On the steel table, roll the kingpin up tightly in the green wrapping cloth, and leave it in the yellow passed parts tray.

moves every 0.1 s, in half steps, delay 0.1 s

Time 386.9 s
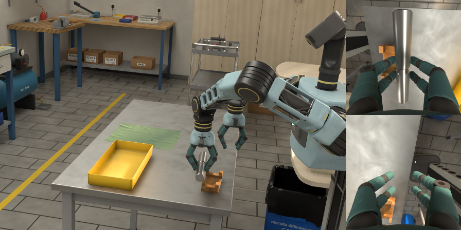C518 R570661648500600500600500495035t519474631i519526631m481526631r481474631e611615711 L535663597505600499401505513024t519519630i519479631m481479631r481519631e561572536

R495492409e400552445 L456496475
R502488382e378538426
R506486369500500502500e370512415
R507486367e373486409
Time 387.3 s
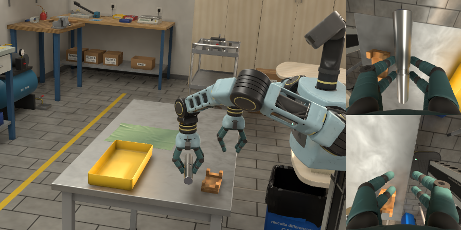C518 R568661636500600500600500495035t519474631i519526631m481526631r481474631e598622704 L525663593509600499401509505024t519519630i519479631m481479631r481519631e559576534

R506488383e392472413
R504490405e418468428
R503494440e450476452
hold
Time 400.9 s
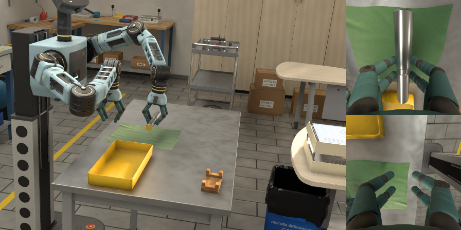C518 R446658696500600500402500519035t519474631i519526631m481526631r481474631e428618624 L492663711492600502598508481024t519519631i519480631m481480631r481519631e466576773

hold
hold
hold
hold
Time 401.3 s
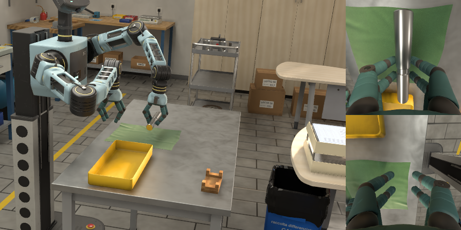C518 R446658697500600500402500519035t519474631i519526631m481526631r481474631e428618624 L492663711492600502598508481024t519519631i519480631m481480631r481519631e466576773

hold
R504524511 L476506510
R510552522500502500500 L452520517500502500500
R516576532 L426534527
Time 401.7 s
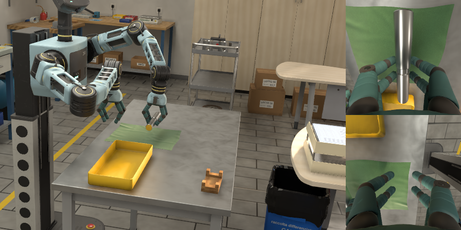C518 R447660697500600500402500519035t519474631i519526631m481526631r481474631e428619624 L491664712492600502598509481024t519519631i519480630m481480631r481519631e466576774

R518588536 L415542531
R516588534498502500500 L417552529500502502500
R511580527 L433556522
R507566518500502498500 L455552514e514530503
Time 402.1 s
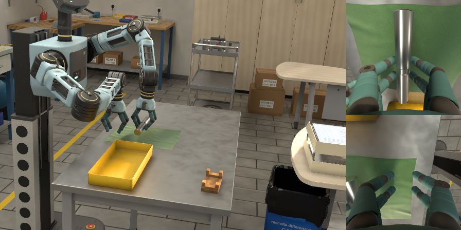C518 R450674702499600500402499520035t519474631i519526631m481526631r481474631e430625629 L478673716492600502598508480024t519519631i519480630m481480631r481519631e466574776

R502550509 L472542507
R499532504 L485526505
hold
hold
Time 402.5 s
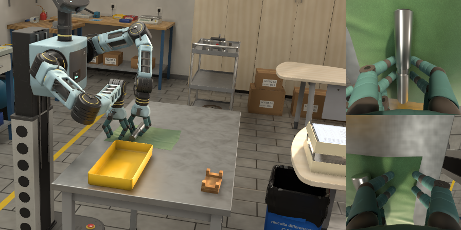C518 R451681704500600500402500521035t519474631i519525631m481525630r481474631e430628631 L474680717491600502598509480023t519520631i519480630m481480630r481519631e467578776

Rm500501501
Ri500502501
Rm500502501
R500510500 L500506502t500490497i500518493m500517493r500483493
R498506500m500502502 Lt500499500i500499500m500499500r500499500
R498504502r500499501 L500504502t500502500i500498500m500498500r500502500
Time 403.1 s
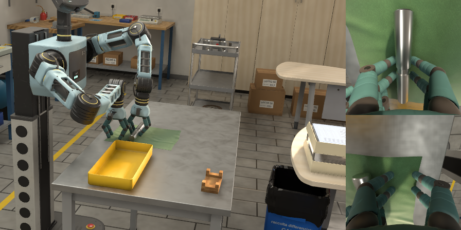C518 R451681704501600500402500521035t519474631i519525630m481525630r481474631e430628631 L474680717491600502597509480024t519520631i519480630m481480630r481520631e467578776

Rm500503502 Lt500504500i500496500m500496500r500504500
Ri500503501 L498492500t500505500i500497500m500497500r500505500
R500504500 L498470500
L492450509498500498500i500499500m500499500r500504501
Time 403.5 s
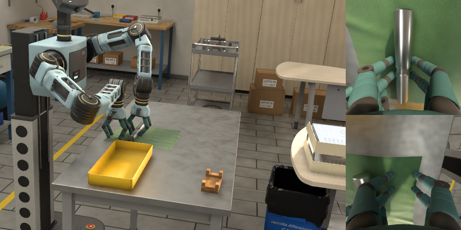C518 R451680704500600500402500521035t519474631i519526631m481525631r481474631e430628631 L474680717491600502597509480030t519522630i519476631m481476631r481522630e467578776

R498504502i500502501 L479438525t500502500r500502500
Rm500503501 L463448548499500494500
L448468572500500492500i500499500m500499500r500501500
L439490586498500489500
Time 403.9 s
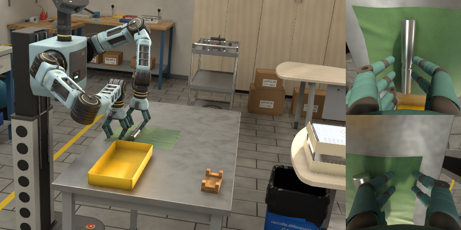C518 R451680704500600501402500521036t519474631i519526631m481525631r481474631e430628631 L471672720493600501598507480035t519526631i519475631m481475631r481525631e465571781

L434506591498500489500
Rm500504500 L440524582e488480543
Rr500499500 L452544562e510518534
L468554541500502498500e527546528
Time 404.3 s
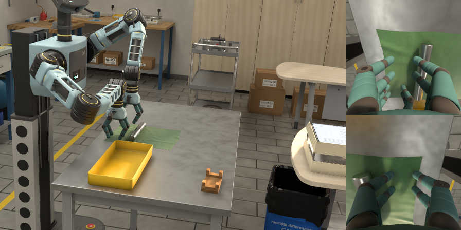C518 R451680704500600500402500521036t519474631i519526631m481526631r481474631e430628631 L462672734499600500598501480036t519526631i519474631m481474631r481526631e461563789

L482552521e531556520
L490538510e526550515
R498504500 Le515530507
L498510502
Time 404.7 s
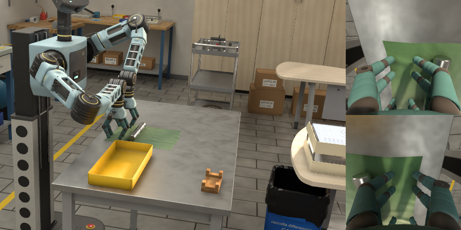C518 R451680704500600500402500521036t519474631i519526631m481527631r481475631e430628631 L458680739500600500598500479036t519526631i519474631m481474631r481526631e465570793

Li500499501
Ri500502500m500502501r500498500 Lm500499501
Lt500501501
Rt500505500i500495500m500496500r500504500 Lt500496501i500504501m500504501r500496501
Rm500495500 Lr500496500
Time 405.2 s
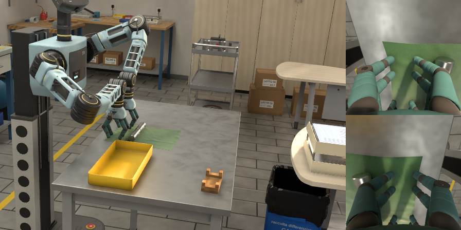C518 R451680704500600500402500521036t519474631i519526631m481526631r481474631e430628631 L458680739500600500598500479036t519526631i519474631m481474631r481526631e466572793

Rt500505500r500505500 Lt500495500i500505500m500505500r500495500
Rt500505500i500495500m500495500r500505500 Lt500494500i500505500m500505500r500494500
Rt500505500i500495500m500495500r500505500 Lt500494500i500505500m500505500
Rt500505500i500495500m500495500r500505500 Lt500494500i500505500m500505500r500495500
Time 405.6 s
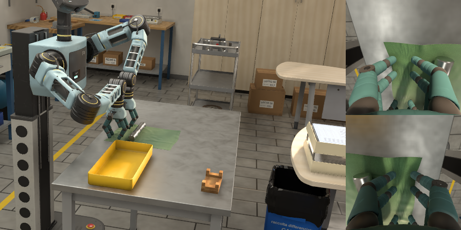C518 R451680704500600500402500521026t519479631i519521631m481522631r481478631e430628631 L458680739500600500598500479028t519522631i519479631m481479631r481521631e466572793

Rt500505500i500495500m500495500r500505500 Lt500494500i500505500m500505500r500495500
Rt500505500i500496500m500496500r500505500 Lt500494500i500505500m500505500r500495500
Rt500505500i500496500m500496500r500505500 Lt500494500i500504500m500504500r500495500
Rt500505500i500496500m500496500r500505500 Lt500494500i500504500m500504500r500495500
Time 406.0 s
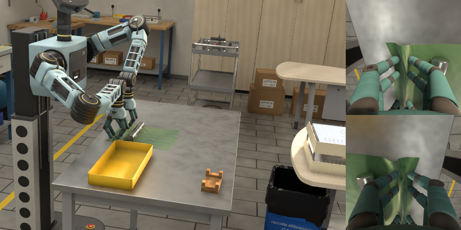C518 R451680704501600500402501521015t519484631i519515631m481516631r481483631e430628631 L458680739501600500598499479015t519516631i519485631m481485631r481516631e466572793

Rt500505500i500496500m500496500r500505500 Lt500494500i500504500m500504500r500495500
Rt500505500i500496500m500496500r500505500 Lt500494500i500504500m500504500r500495500
Rt500505500i500496500m500496500r500505500 Lt500495500i500504500m500504500r500495500
Rt500505500i500496500m500496500r500505500 Lt500495500i500504500m500504500r500495500
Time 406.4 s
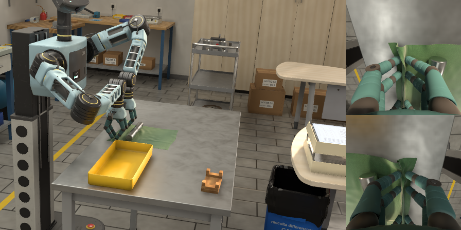C518 R451680704501600500402501521005t519489631i519511631m481512631r481489631e430628631 L459680739501600500598499479004t519509631i519489631m481489631r481510631e466572793

Rt500505500i500496500m500496500r500505500 Lt500495500i500504500m500504500r500495500
Rt500505500i500496500m500502500r500505500 Lt500498500i500504500m500505500r500495500
Rt500501500i500496500r500505500 Lt500500499i500505500m500505500r500495500
Ri500499500r500506500 Lt500500499i500506499m500504499r500499499
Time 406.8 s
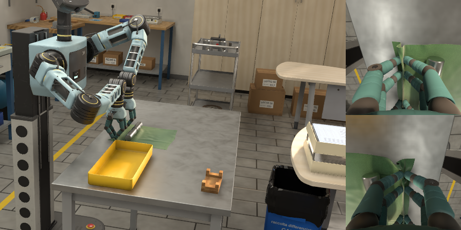C518 R451680704501600500402501521000t519494632i519508631m481509631r481493631e430628631 L458680739501600500598499479000t519506632i519491631m481491632r481507632e466572793

Rt500500499m500501500r500506499 Li500506499m500501499
Rt500510496i500488495m500488496r500511494 Li500507499
Rt500517491i500477487m500477488r500521486 Lt500494498i500508497m500508497r500491497
Rt500522487i500469480m500468481r500529479 Lt500486493i500519490m500520490r500480490
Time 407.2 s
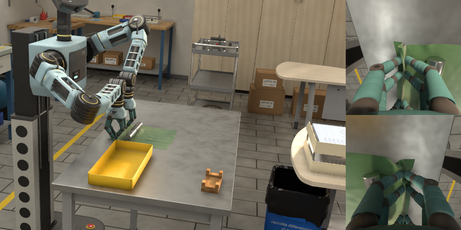C518 R451680704501600500402501521000t519494631i519508631m481512631r481496631e430628631 L458680739500600500598500479000t519509632i519494632m481491632r481508631e466572793

Lt500479488i500528481m500530481r500470481
Rr500529479 Lt500477487i500531479m500532479r500468479
Rt500519489 L498504502
R498498500 L498498502m500532479
R500490500m500470482 L500490502e501508514
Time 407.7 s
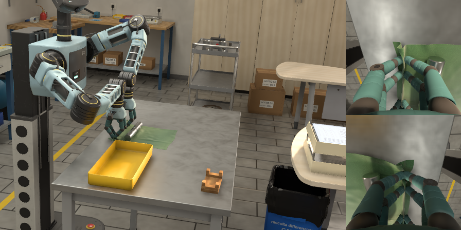C518 R451680704501600500402500521000t519496630i519506631m481511631r481496631e430628631 L458680739500600500598500479000t519509631i519494631m481492631r481507631e466572793

R502480500 L502482500e502508523
R502472500 L502474500e501508529
R504470499 L504472501
R504474499 L504476499
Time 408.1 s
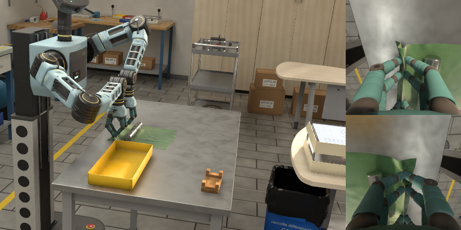C518 R451678704500600500402500521000t519496630i519506631m481511631r481496631e430627631 L459677739500600500598500479000t519508631i519494631m481492631r481507631e466572796

L504484499
Ri500471481
hold
L500498500
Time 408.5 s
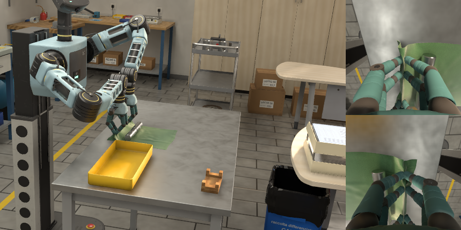C518 R452675704500600500402500521000t519496630i519506631m481511631r481496631e431626631 L460675739500600500598500479000t519508631i519494631m481492631r481507631e465572798

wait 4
R498500498 L498500500
hold
hold
hold
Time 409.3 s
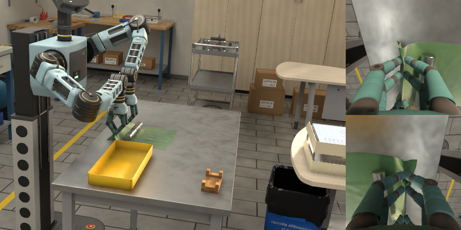C518 R452675703500600500402500521000t519496630i519506631m481511631r481496631e431626630 L460675739500600500598500479000t519508631i519494631m481491631r481507631e465572798

hold
R506492499 L504492499
R515484497 L513486498
R527478495 L525478495
R540476491 L538478493
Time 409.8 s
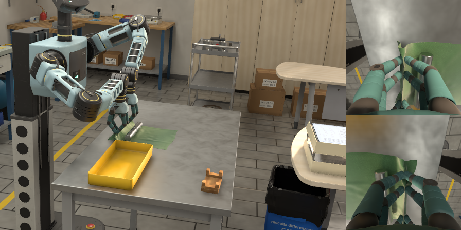C518 R453674703500600500402500521000t519496630i519506631m481511631r481496631e431625630 L461674738500600500598500479000t519508631i519494631m481491631r481507631e465572799

R553482490 L553482490
R561488487 L559490489
R561496487 L561496487
R555500488 L557500488
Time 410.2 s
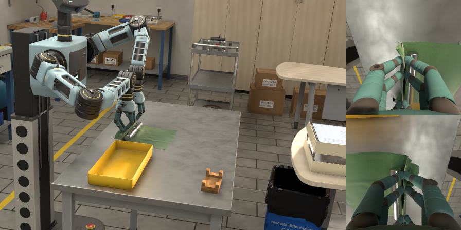C518 R462671701500600500402500521000t519496630i519506631m481511631r481496631e432623631 L469671737500600500598500479000t519508631i519494631m481491631r481507631e465573800

R545504490 L547502490
R534504492 L534504494
R521504496 L519504497
L511502498
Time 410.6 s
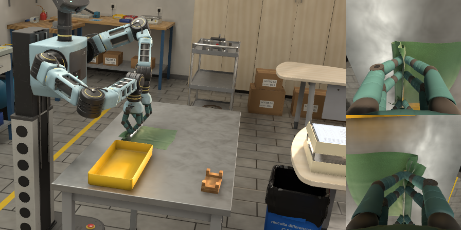C518 R470672699500600500402500521000t519496630i519506631m481511631r481496631e434622632 L477672735500600500598500479000t519508631i519494631m481491631r481507631e466575799

hold
hold
hold
hold
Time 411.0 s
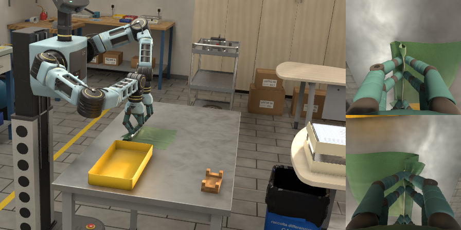C518 R471672699500600500402500521000t519496630i519506631m481511631r481496631e434622633 L478672735500600500598500479000t519508631i519494631m481491631r481507631e467576799

hold
R500498500 L500500500i500530479
R502498498t500514492i500477486m500475486r500523485 L502500500t500483490i500524484m500526484r500475484
R506498499t500501498i500493495m500490495r500506494 L504500499t500495496i500508494m500510494r500492494
R506500499t500489501i500508500m500503500r500490500 L506498499t500506499i500492499m500495499r500507499
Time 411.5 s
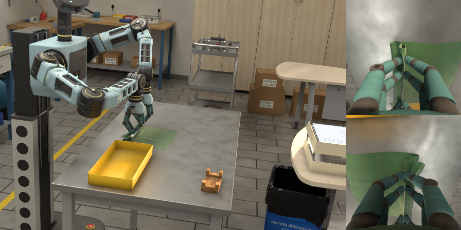C518 R471672699500600500402500521000t519496630i519506631m481511631r481496631e434622633 L478672735500600500598500479000t519508631i519494631m481491631r481507631e467576799

R508500500t500487501i500511501m500507501r500487500 L508498500t500509500i500489500m500491500r500511500
R506498499498500498500t500490501m500509502r500487501 L506498499500500498500t500510501i500487501m500489501r500512501
R504496503497500485500m500506501r500492501 L502498498497498485500t500505501i500492501m500493501r500507501e498496502
R497494504493500470500i500503500m500502500r500498500 L497496495493498470500i500497500m500498500r500502500e495490503
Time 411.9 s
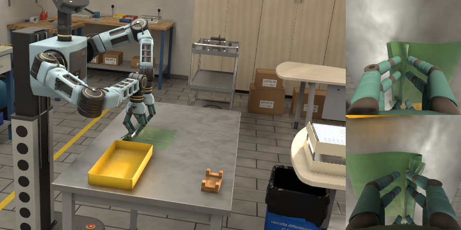C518 R472672699500600500402500521014t519484631i519514631m481515631r481485631e434622633 L480672734500600500598500479015t519516631i519485630m481485631r481515631e467576798

R495494507492500458500 L491492494492500458500t500499500e495490507
R490492508490500453500 L487490493490500453500i500501500e495492503
R490492510491500451500 L487492493489500451500e495488493
R490492510491500451500 L487494493489500451500e497490481
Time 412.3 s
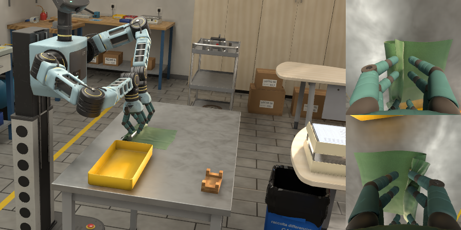C518 R473671700519598495404520521018t519483631i519517631m481517631r481483631e433622632 L480671734519598497596480480019t519517631i519482631m481483631r481517631e466575799

R490494510491498451500 L485496493489500451500e501492472
R488498510491500451500 L485496493489500451500e505500462
R486502508491500451500 L485500495489500451500e509508453
R486506508491500451500e512498514 L484504497489500451500
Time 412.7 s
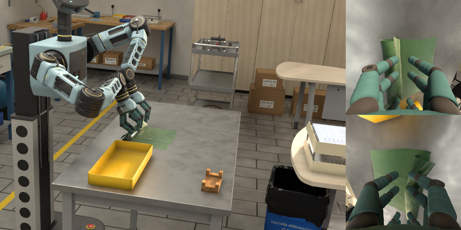C518 R472670701545589490413546518018t519483631i519517631m481517631r481483631e433622632 L478670733545589491587454482018t519517631i519483631m481483631r481517631e466573796

R487508506491500451500e519490520 L486508499489500451500
R489510504490500453500e524484525 L488510500488502453500
R500508500494498466500e519480520 L500508498492502466500
R515506497e514474511 L515506495m500498501
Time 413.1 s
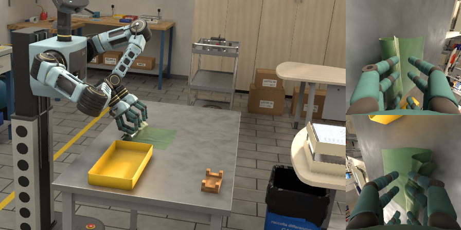C518 R470671702567573486429569515016t519483631i519516630m481516630r481483631e436621634 L477671733567573486571432485016t519517631i519484630m481485630r481517631e468577786

R534506494m500503501e511466504 L532506492i500497501m500497501
R545508490498500498500i500504501e512460502 L545506490m500496501
R551506489i500505502m500504502e508464500 L550506491i500495502m500495502
R551506487i500506502m500505502 L552508492m500494502
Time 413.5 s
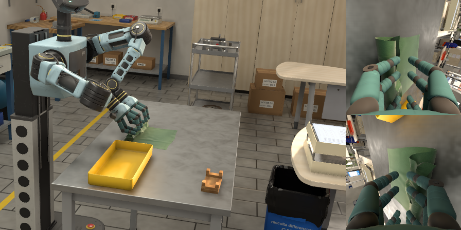C518 R474671701573567485435575514014t519483631i519514630m481514630r481483631e438616636 L481671731573567484565426486015t519517631i519486630m481486630r481517631e469579784

R551508489m500506502 L552508492i500494502m500493502
R549508489i500507502m500506502 L550506491i500493502m500492502
R545508490i500507502m500507502 L540492495
R538508493i500507502m500507502 L521478498i500492502m500492502
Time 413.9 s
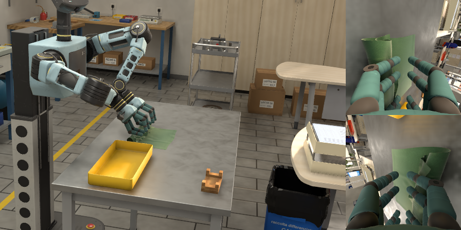C518 R482672699573567485435575514015t519483631i519515630m481515631r481483631e438613635 L489672729573567484565426486015t519517631i519486630m481486630r481517631e469579785

R530508493i500507502 L480474507i500493502m500493502e493480507
R525508495m500506501 L447480512i500499500m500499500e494484497
R521506494m500506501 L451500511i500503499m500503499e500500488
R523508494 L477516506i500504499m500504499e505514487
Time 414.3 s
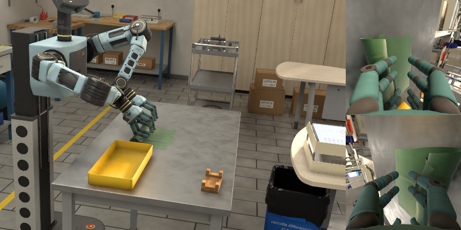C518 R488672698573567485434574514018t519483631i519518632m481517632r481483631e438612635 L488669730572567484566426486022t519517631i519479632m481479632r481517631e468576787

R528508493m500504500 L506520499e505514493
R528506493 L523514496e502508498
R523492494i500501500m500502500 L536508494e501504504
R511478498i500500499 L546506492e501504506
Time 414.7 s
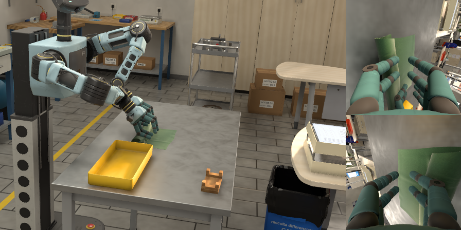C518 R492672697572567485434574514021t519483631i519520632m481519632r481483631e438612634 L486671730573567484565426486016t519517631i519485631m481485631r481517631e468578785

R475470505i500499499m500501500 L555506490i500497501
R441474513i500497499m500498499 L557506488i500496501m500496501e507516516
R445494512i500497499m500497499 L557508488e510528520
R473514505m500497499 L557508488i500494501m500494501e510530520
